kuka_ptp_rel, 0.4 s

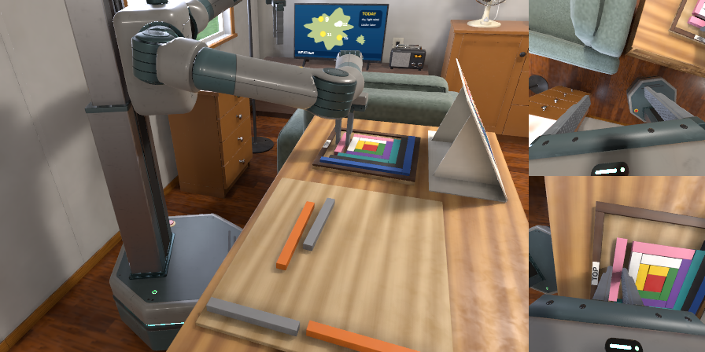R joints 80 22 -89 95 -99 89 10, 604 -58 32, 0 -1 -100, 89 -45 0, 21. L joints 107 68 -78 125 112 -108 62, 433 361 293, 0 0 -100, 0 -100 0, 128. Torso joints 580. Base. Camera 276 -1203 595, 5 86 -51, 100 -7 -3

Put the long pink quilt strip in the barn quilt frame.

R: PTP_REL {A1 -0.01, A2 0.18, A3 0.00, A4 0.25, A5 -0.01, A6 0.00, A7 0.07}
R: GRIP(18.2)
